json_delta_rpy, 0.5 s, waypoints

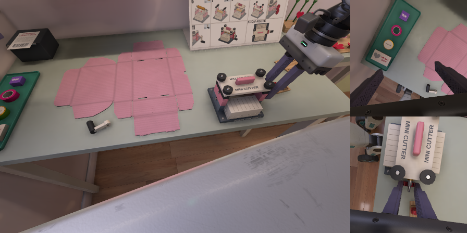R 344 -399 45, 4 21 -98, 98 -18 0, 28. L 550 300 218, 0 0 -100, 50 -87 0, 128. Base. Head -19 57. Camera 136 -23 390, 51 -18 -84, -33 -94 0

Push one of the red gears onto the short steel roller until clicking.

{"right": {"position": {"x": 2.1, "y": 13.9, "z": -0.2}, "rotation": {"roll": 1.0, "pitch": 0.1, "yaw": 0.0}, "grip": 0.00}, "left": {"position": {"x": 0.1, "y": -0.6, "z": -0.3}}, "head": {"pan": 0.7, "tilt": -0.5}}
